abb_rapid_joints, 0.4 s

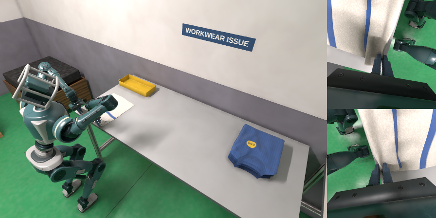R joints 126 33 -126 137 95 -61 6, 306 -128 826, 9 -2 -100, 100 -1 9, 10. L joints 123 31 -122 137 93 -62 9, 305 109 826, 11 0 -99, -99 0 -11, 6. Torso joints 259. Base. Camera -273 -1182 1923, 62 43 -66, 58 -82 0
T_ROB_R: MoveAbsJ [125.8,33.0,-126.0,137.5,95.3,-60.8,5.7], vmax, fine, tool0;
T_ROB_R: g_MoveTo 9.8;
T_ROB_L: MoveAbsJ [122.6,31.4,-121.9,137.1,93.3,-62.0,8.8], vmax, fine, tool0;
T_ROB_L: g_MoveTo 6.0;
Set_torso [259.4];
Set_base [0.0,0.0,0.0];

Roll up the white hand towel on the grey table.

T_ROB_R: MoveAbsJ [126.6,35.3,-124.1,131.0,108.0,-64.4,-7.0], vmax, fine, tool0;
T_ROB_R: g_MoveTo 8.8;
T_ROB_L: MoveAbsJ [122.4,33.1,-119.0,130.4,105.5,-66.0,-2.8], vmax, fine, tool0;
T_ROB_L: g_MoveTo 7.4;
Set_torso [258.4];
